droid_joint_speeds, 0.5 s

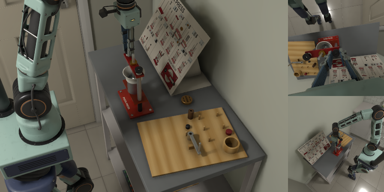R joints 3 14 37 108 -10 61 -149, 405 209 240, 0 0 -100, -12 99 0, 27. Torso joints 400. Base. Camera 82 -848 1089, 24 66 -71, 94 -35 -1

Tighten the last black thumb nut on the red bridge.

[-0.18, -0.03, -0.21, 0.00, 0.07, -0.01, 1.32, 0.89, 0.000, 0.000, 0.000, 0.000]
